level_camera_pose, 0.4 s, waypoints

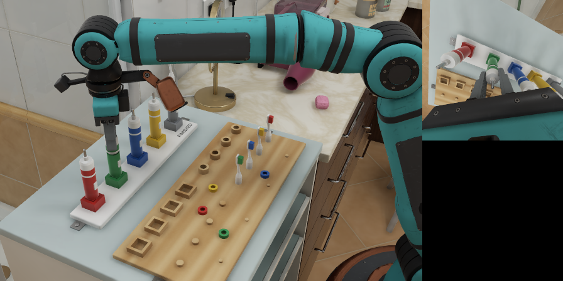R -206 616 867, 0 100 0, -17 0 99, 26. Camera 735, 1 58 82, 100 -1 0
R449654467500600500483500599026

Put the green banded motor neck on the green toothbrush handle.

R448654467500600500483500599037
